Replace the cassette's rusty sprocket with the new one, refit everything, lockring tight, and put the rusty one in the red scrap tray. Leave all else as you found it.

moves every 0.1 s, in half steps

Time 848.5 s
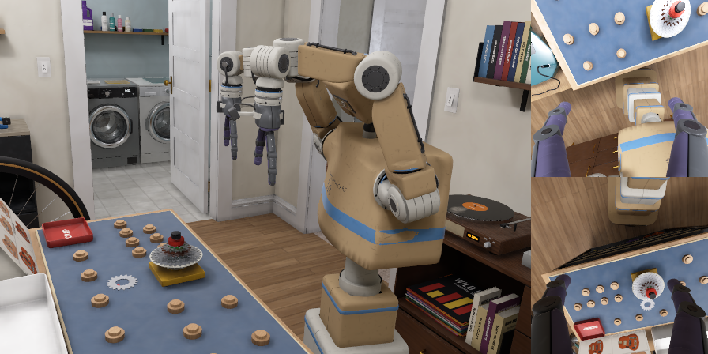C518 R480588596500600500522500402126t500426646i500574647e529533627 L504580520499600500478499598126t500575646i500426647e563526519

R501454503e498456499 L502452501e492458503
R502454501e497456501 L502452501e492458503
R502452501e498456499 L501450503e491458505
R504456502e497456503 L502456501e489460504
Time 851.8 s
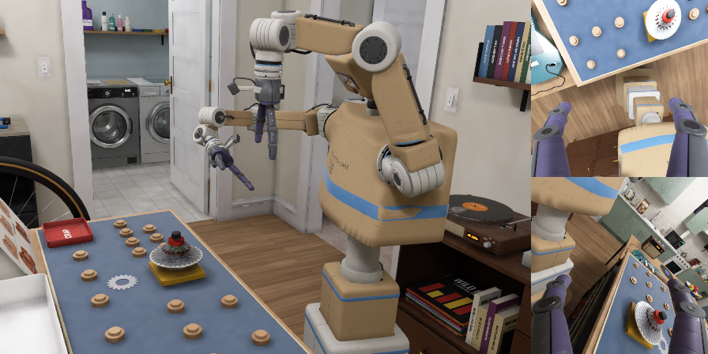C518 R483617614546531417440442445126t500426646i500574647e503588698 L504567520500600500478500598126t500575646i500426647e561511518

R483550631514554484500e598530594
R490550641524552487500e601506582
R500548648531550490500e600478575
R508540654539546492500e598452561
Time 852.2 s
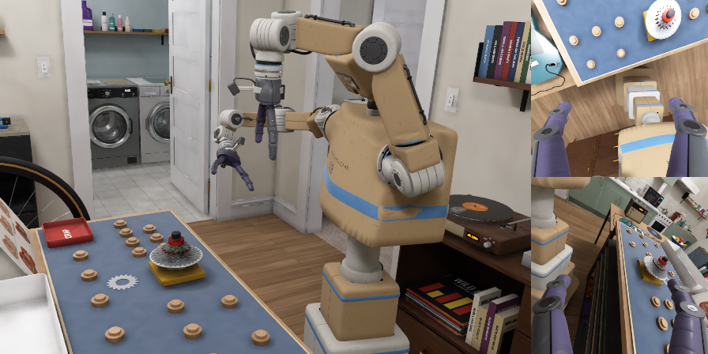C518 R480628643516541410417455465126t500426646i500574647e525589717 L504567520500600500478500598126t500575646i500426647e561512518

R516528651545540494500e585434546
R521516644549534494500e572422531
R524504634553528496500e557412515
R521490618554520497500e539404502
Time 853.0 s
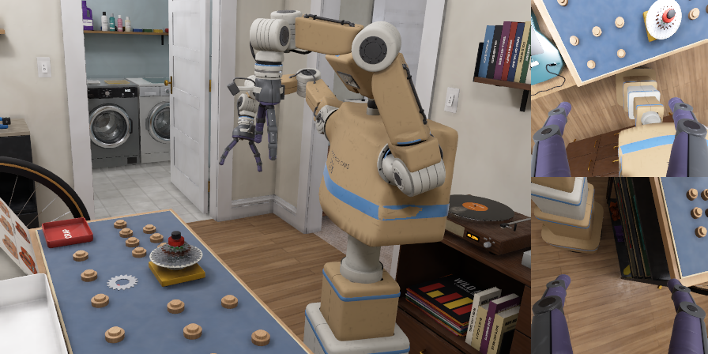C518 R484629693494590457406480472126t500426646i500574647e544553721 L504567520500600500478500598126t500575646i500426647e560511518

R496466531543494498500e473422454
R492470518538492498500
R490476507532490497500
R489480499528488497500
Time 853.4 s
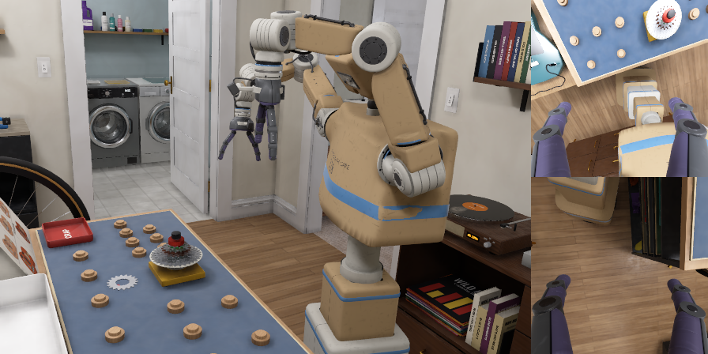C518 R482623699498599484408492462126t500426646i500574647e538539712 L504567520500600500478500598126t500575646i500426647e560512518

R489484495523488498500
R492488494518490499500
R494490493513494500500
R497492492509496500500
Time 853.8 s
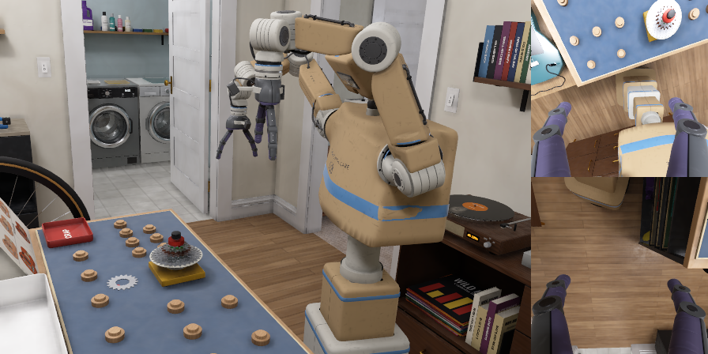C518 R479621698500600498411499455126t500426646i500574647e533533705 L504567520500600500478500598126t500575646i500426647e561512518

hold
R501496498502498501500
hold
hold
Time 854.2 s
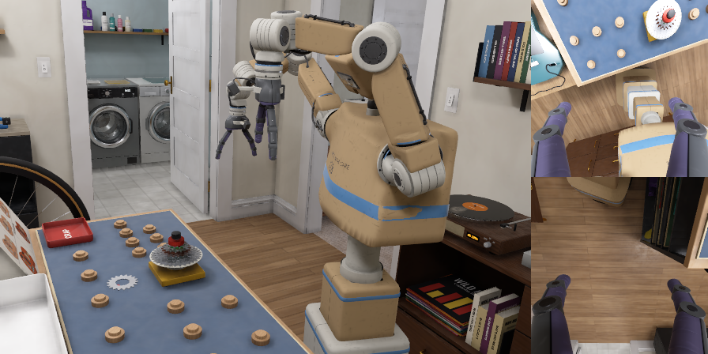C518 R479621698500600500411500454126t500426646i500574647e532532704 L504567520500600500478500598126t500575646i500426647e561512518

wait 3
R506496496
R506494496
hold
hold
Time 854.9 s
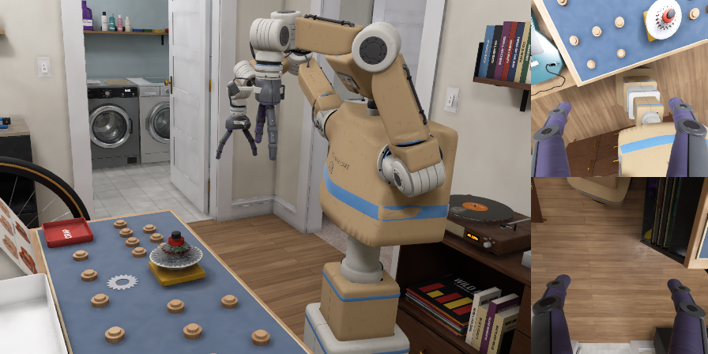C518 R479621697500600500411500454126t500426646i500574647e533532704 L504567520500600500478500598126t500575646i500426647e561512518

hold
B500500501
B499498505
B497496510
B495493517
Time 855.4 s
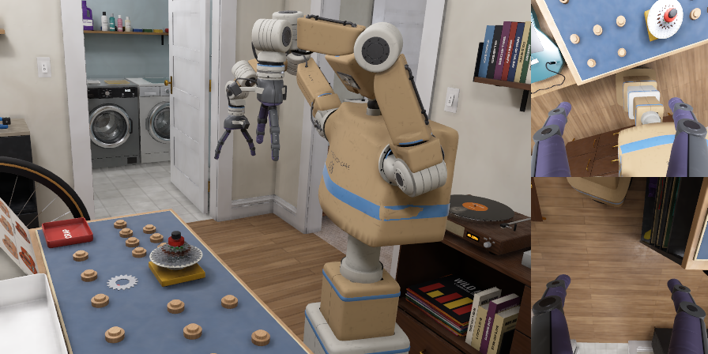C518 R478621697500600500412500452126t500426646i500574647e531532704 L505567520500600500476500597126t500575646i500426647e562512519

B494491523
B493489529
R503496497 B491487534
B490485541
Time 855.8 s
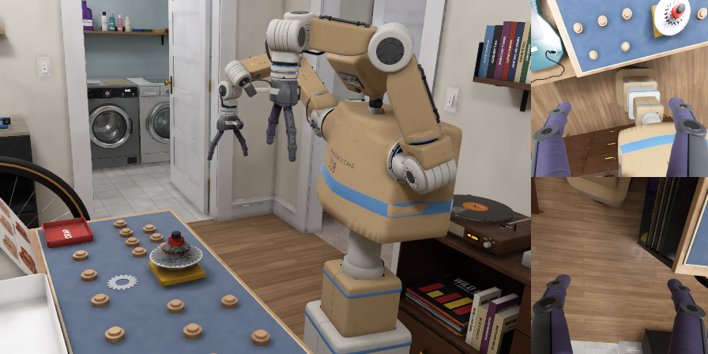C518 R470620692500600500417500444126t500426646i500574647e524532705 L514567519500600500468500595126t500575646i500426647e569512522

B488482547
B487480551
B486478556
B485476561
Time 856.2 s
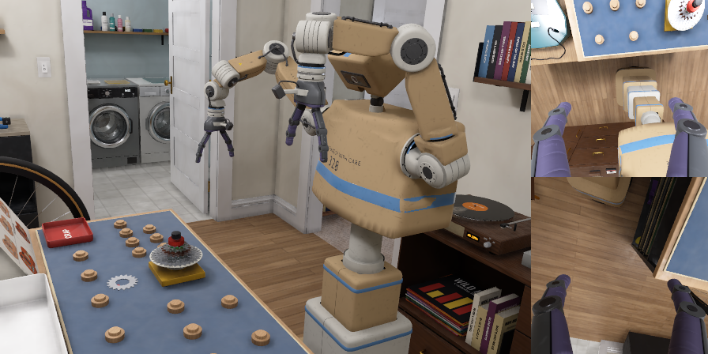C518 R459620684500600500427500432126t500426646i500574647e511532704 L528567519500600500454500589126t500575646i500426647e582512531

B484475565
B483473569
R503496499500500500500 B482472573
B481470578
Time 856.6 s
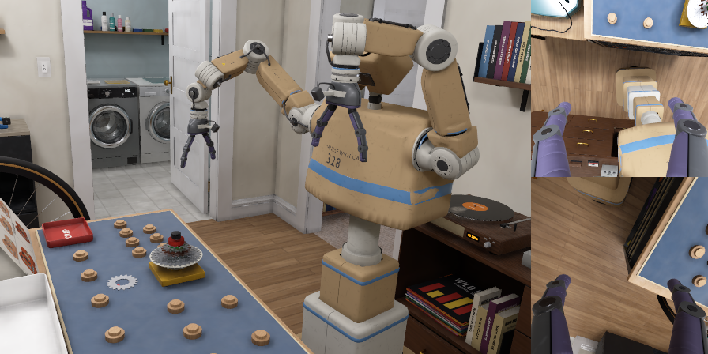C518 R447620672500600500440500420126t500426646i500574647e493532700 L545567522500600500439500579126t500575646i500426647e597512544

R504498502 B481469579
B481467582
B480466585
B479466588
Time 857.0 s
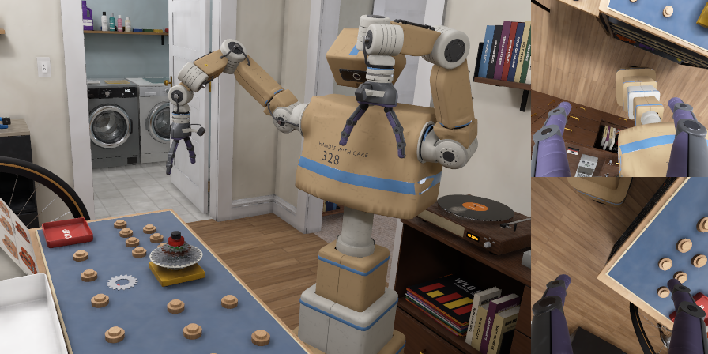C518 R434621650500600500463500407126t500426646i500574647e473532691 L568567531500600500420500560126t500575646i500426647e611512564

B479466588
B479465589
B479465589
B479465588
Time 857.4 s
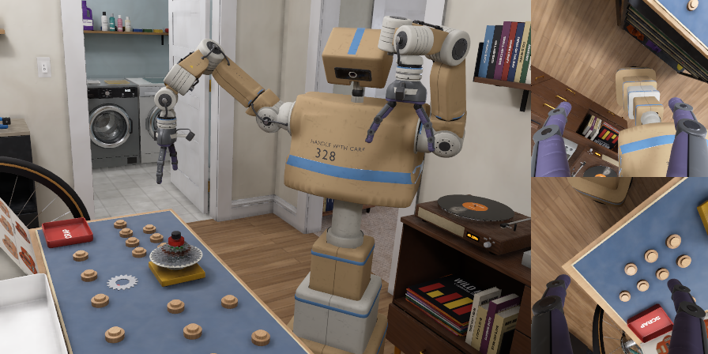C518 R428621627500600500488500401126t500426646i500574647e454532676 L587567546500600500407500537126t500575646i500426647e620512589

B479465589
B479465589
B479466586
B479466585
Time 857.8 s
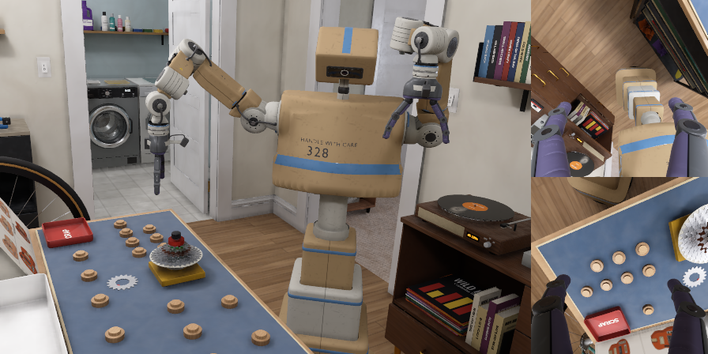C518 R427621603500600500513500401126t500426646i500574647e440532657 L602567565500600500401500513126t500575646i500426647e623512615

B480466585
B481467583
B481469580
B482472574
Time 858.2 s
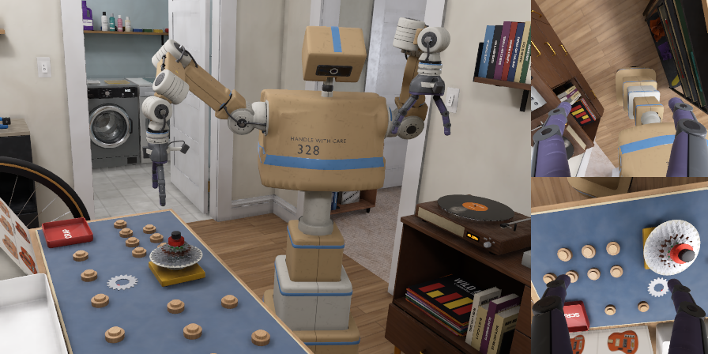C518 R432621581500600500536500407126t500426646i500574647e432532637 L610567586500600500401500489126t500575646i500426647e620512639

B483472571
B483473568
B484475565
B485477560
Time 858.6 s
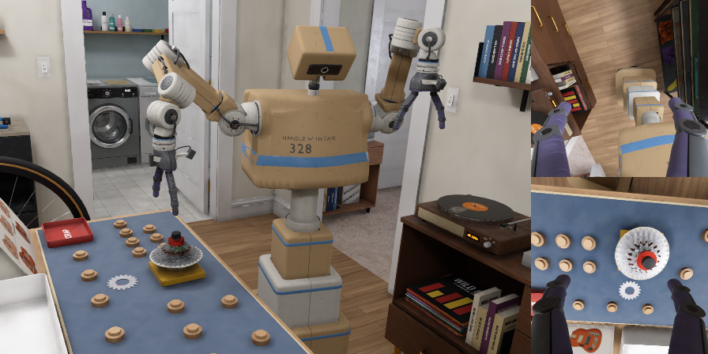C518 R440621565500600500554500416126t500426646i500574647e429532619 L614567604500600500405500470126t500575646i500426647e613512658

B487479554
B488481549
B489483543
B490485538
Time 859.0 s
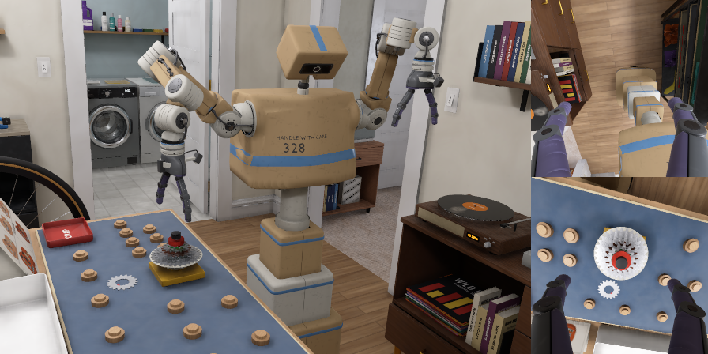C518 R447621554500600500565500424126t500426646i500574647e429532605 L615567616500600500410500457126t500575646i500426647e605512671

B491487533
B493490527
B495492521
B497495515
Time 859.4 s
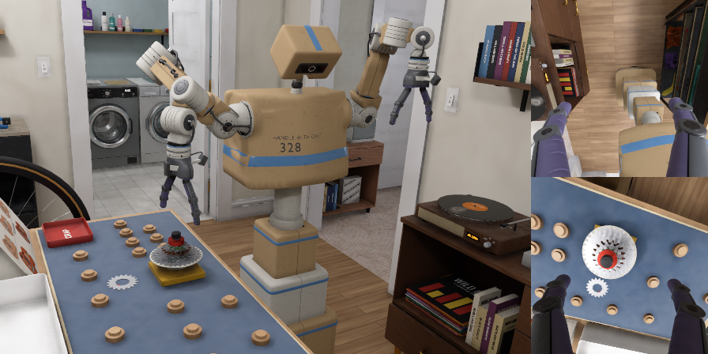C518 R452620549500600500570500429126t500426646i500574647e430532598 L614567623500600500413500451126t500575646i500426647e600512678

B498497509
hold
hold
hold
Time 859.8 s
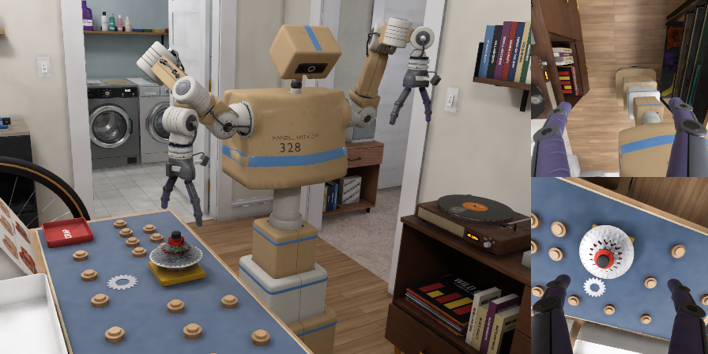C518 R452620548500600500571500430126t500426646i500574647e430532597 L614567624500600500414500450126t500575646i500426647e599512679

hold
R494508513t500503500i500497500
R486520525500502500500t500512500i500488500
R481532535
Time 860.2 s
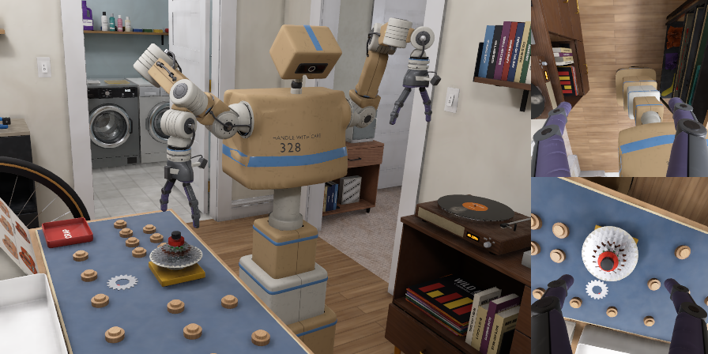C518 R450624551500600500570500429117t500433647i500566647e428534598 L614567624500600500414500450126t500575646i500426647e599512679

R479538536500502500500t500510500i500489500
R485540528t500507500i500490500
R492538516t500506500i500489500
R498532508t500505500i500489500
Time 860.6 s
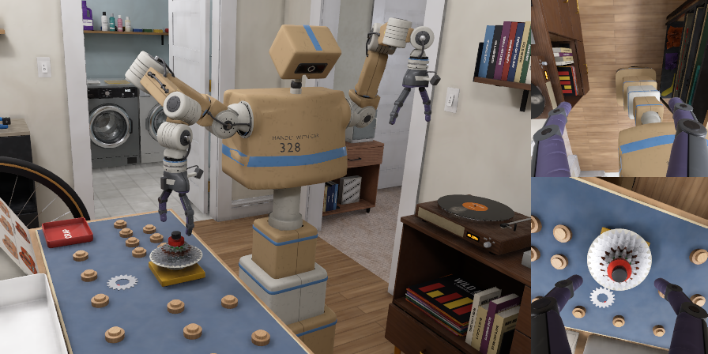C518 R448632555500600500570500429094t500443647i500554647e422539599 L614567624500600500414500450126t500575646i500426647e599512679

R500528504t500506500i500489500
R501524503t500507500i500489500
R500518504t500508500i500489500
R500508504t500508500i500489500
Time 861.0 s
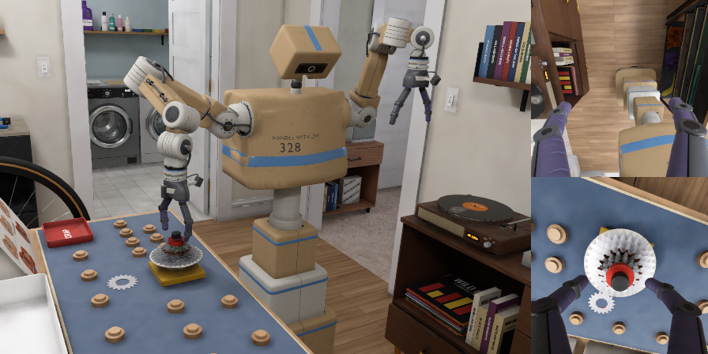C518 R448638555500600500570500429073t500451646i500541647e421542597 L614567624500600500414500450126t500575646i500426647e599512679

Rt500508500i500488500
R501498503t500508500i500495500
Rt500507500i500495500
Rt500511500
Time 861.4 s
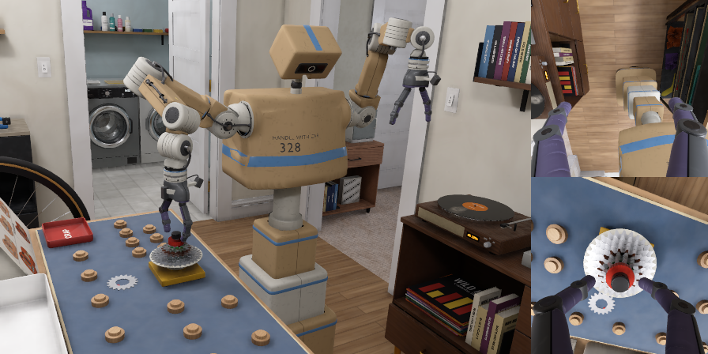C518 R448638555500600500570500429056t500460647i500533647e421543596 L614567624500600500414500450126t500575646i500426647e599512679

Rt500504499i500490498
Rt500516496i500471491
Rt500506500i500495500
Ri500498502
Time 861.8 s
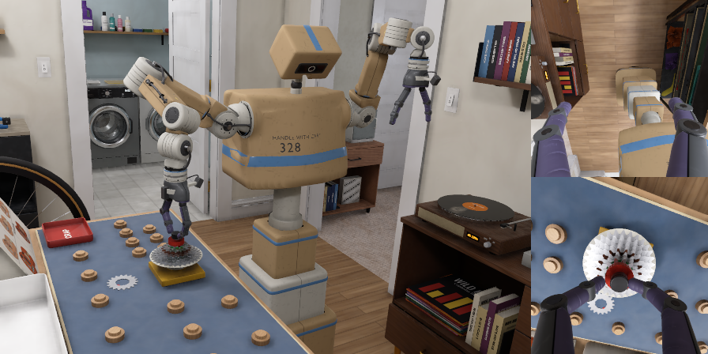C518 R448638555500600500570500429031t500473645i500520645e421543596 L614567624500600500414500450126t500575646i500426647e599512679

Rt500502502i500507503
Rt500504501i500504501
Rt500505500
R501496503t500506500
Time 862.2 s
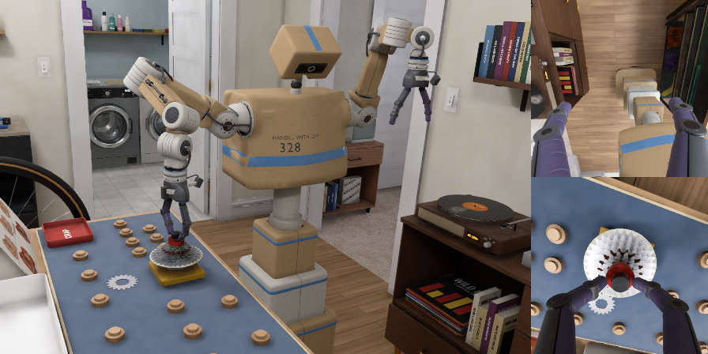C518 R448638555500600500570500429032t500476646i500525647e421543596 L614567624500600500414500450126t500575646i500426647e599512679

Rt500506500
Rt500506500
Rt500506500
Rt500502499i500498499
Rt500513494i500480493
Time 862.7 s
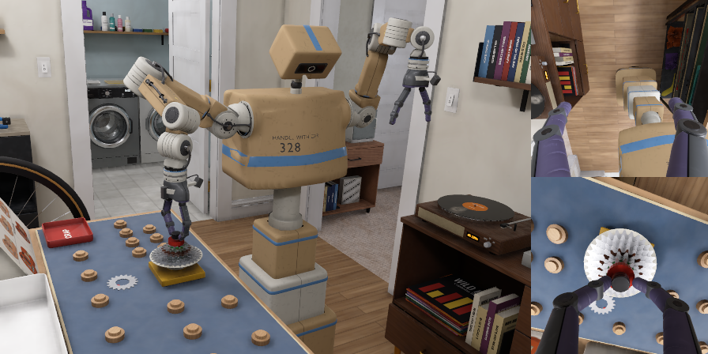C518 R448638555500600500570500429026t500482647i500525647e421543596 L614567624500600500414500450126t500575646i500426647e599512679

Rt500526487i500462482
Rt500535478i500453469
Ri500455470
Rt500535478i500455470
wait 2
R501492503
R501490503
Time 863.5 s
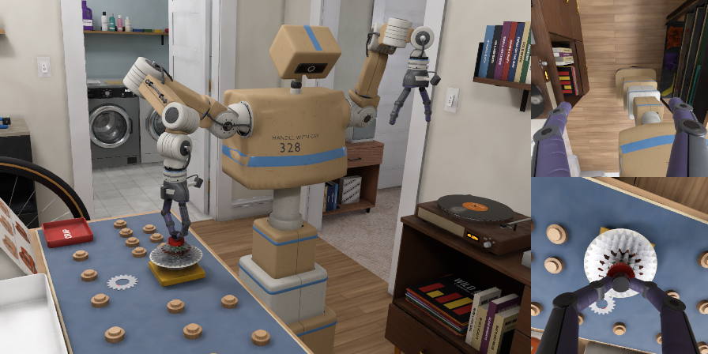C518 R447638555500600500570500429017t500485645i500519645e421543596 L614567624500600500414500450126t500575646i500426647e599512679

R502488501
R502486501
R501482503
R503478503
R503478503
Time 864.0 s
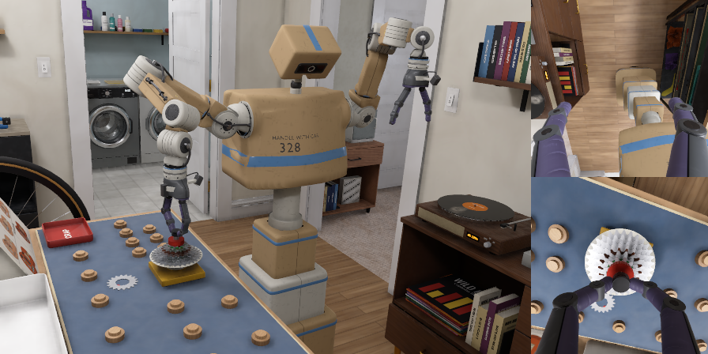C518 R448636555500600500570500429017t500485645i500519645e421541597 L614567624500600500414500450126t500575646i500426647e599512679

R499484502
R499484502
R498484504
R500486504
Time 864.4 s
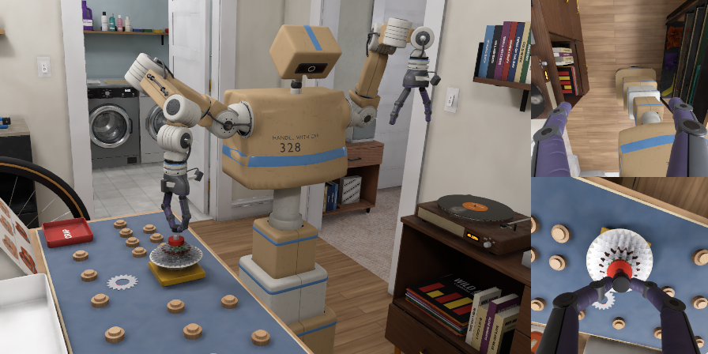C518 R448633555500600500570500429017t500485645i500519645e421540598 L614567624500600500414500450126t500575646i500426647e599512679

hold
hold
hold
R494494489t500532481i500456472
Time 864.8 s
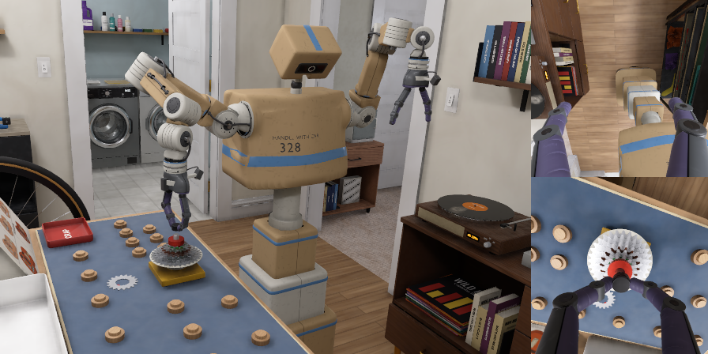C518 R448632555500600500570500429017t500485645i500519645e421540598 L614567624500600500414500450126t500575646i500426647e599512679

R487492470t500527486i500463480
R477496445t500521490i500470486
R469504428t500515494i500479492
R466516420t500513496i500482494
